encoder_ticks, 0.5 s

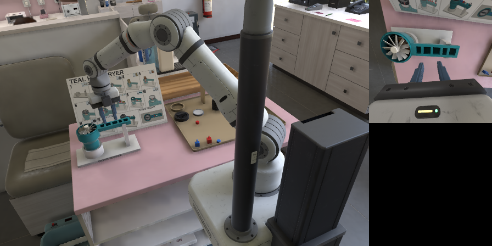R joints -39 39 82 0 60 31, 541 384 181, -1 -1 -100, 12 -99 1, 34. Torso joints 562. Base. Camera -456 427 771, 78 -28 -56, -38 -92 -6
1609,2490,2978,2050,2733,2405,34,562,0,0,2048

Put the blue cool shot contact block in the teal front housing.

1691,2374,3249,2050,2578,2411,34,562,0,0,2048
